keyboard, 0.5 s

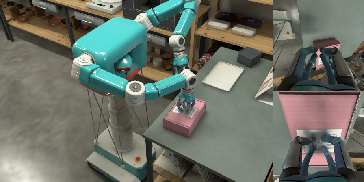R 207 1119 1151, -1 100 -2, -23 1 97, 28, tips 0 -21 123, 21 0 123, 0 20 123, -21 0 123. L 219 1050 1352, 19 92 -34, 97 -11 24, 13, tips 0 13 123, 13 0 123, 0 -13 123, -13 0 123. Base. Camera 1206, -4 65 76, 100 6 0

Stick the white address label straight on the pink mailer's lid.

R> a24 r9 w15 L> d1 x1
